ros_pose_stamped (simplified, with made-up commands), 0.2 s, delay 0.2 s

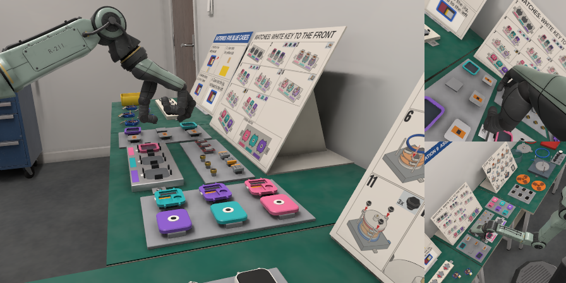R 495 357 852, -1 -2 -100, 92 38 -2, 29, tips 22 23 128, 22 90 130, 8 52 88, -13 49 77. Camera 709 -461 1050, -12 95 -28, 99 12 -3
pose: {position: {x: 0.4945, y: 0.3568, z: 0.8519}, orientation: {x: 0.555, y: 0.832, z: -0.010, w: 0.001}}
gripper: {position: 0.0287}
thumb: {thumb_x: 0.0222, thumb_y: 0.0231, thumb_z: 0.1285}
index: {index_x: 0.0218, index_y: 0.0896, index_z: 0.1303}
middle: {middle_x: 0.0083, middle_y: 0.0523, middle_z: 0.0877}
ring: {ring_x: -0.0134, ring_y: 0.0491, ring_z: 0.0772}

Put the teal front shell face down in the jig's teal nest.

pose: {position: {x: 0.5152, y: 0.4467, z: 0.8494}, orientation: {x: 0.559, y: 0.829, z: 0.000, w: -0.003}}
gripper: {position: 0.0284}
thumb: {thumb_x: 0.0222, thumb_y: 0.0233, thumb_z: 0.1284}
index: {index_x: 0.0215, index_y: 0.0897, index_z: 0.1303}
middle: {middle_x: 0.0083, middle_y: 0.0527, middle_z: 0.0891}
ring: {ring_x: -0.0134, ring_y: 0.0487, ring_z: 0.0792}
